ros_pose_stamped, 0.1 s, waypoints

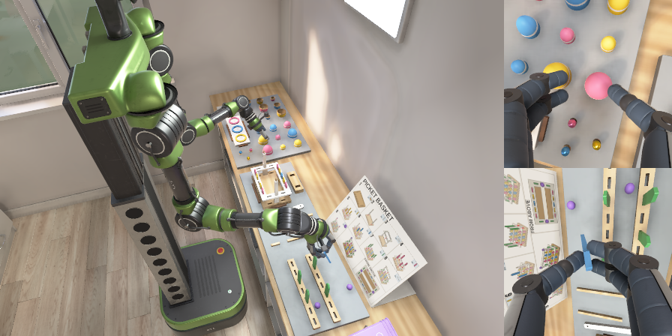R 518 -428 991, 24 -16 -96, -97 -8 -23, 1, tips 0 -11 145, 12 8 146, -12 8 146. L 530 366 905, 45 18 -87, 16 -98 -13, 43, tips 0 31 145, 12 -30 146, -12 -29 146. Base. Camera 178 -983 2070, 13 69 -71, 96 -26 -7
right_pose: {position: {x: 0.5183, y: -0.4283, z: 0.9905}, orientation: {x: -0.720, y: 0.678, z: -0.145, w: 0.023}}
right_gripper: {position: 0.0012}
right_thumb: {thumb_x: 0.0000, thumb_y: -0.0107, thumb_z: 0.1448}
right_index: {index_x: 0.0115, index_y: 0.0076, index_z: 0.1465}
right_middle: {middle_x: -0.0115, middle_y: 0.0077, middle_z: 0.1461}
left_pose: {position: {x: 0.5299, y: 0.3659, z: 0.9047}, orientation: {x: -0.966, y: -0.062, z: -0.237, w: 0.080}}
left_gripper: {position: 0.0434}
left_thumb: {thumb_x: 0.0000, thumb_y: 0.0309, thumb_z: 0.1453}
left_index: {index_x: 0.0115, index_y: -0.0300, index_z: 0.1463}
left_middle: {middle_x: -0.0115, middle_y: -0.0293, middle_z: 0.1461}
base: {forward: 0.0000, left: 0.0000, turn_left: 0.000}

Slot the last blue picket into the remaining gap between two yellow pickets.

right_pose: {position: {x: 0.5266, y: -0.3163, z: 0.9897}, orientation: {x: -0.690, y: 0.637, z: -0.287, w: 0.186}}
right_gripper: {position: 0.0000}
right_thumb: {thumb_x: 0.0000, thumb_y: -0.0008, thumb_z: 0.1406}
right_index: {index_x: 0.0115, index_y: 0.0002, index_z: 0.1429}
right_middle: {middle_x: -0.0115, middle_y: 0.0004, middle_z: 0.1428}
left_pose: {position: {x: 0.5300, y: 0.3666, z: 0.9044}, orientation: {x: -0.966, y: -0.061, z: -0.239, w: 0.079}}
left_gripper: {position: 0.0437}
left_thumb: {thumb_x: 0.0000, thumb_y: 0.0312, thumb_z: 0.1450}
left_index: {index_x: 0.0115, index_y: -0.0304, index_z: 0.1463}
left_middle: {middle_x: -0.0115, middle_y: -0.0294, middle_z: 0.1461}
base: {forward: -0.0006, left: -0.0002, turn_left: 0.000}
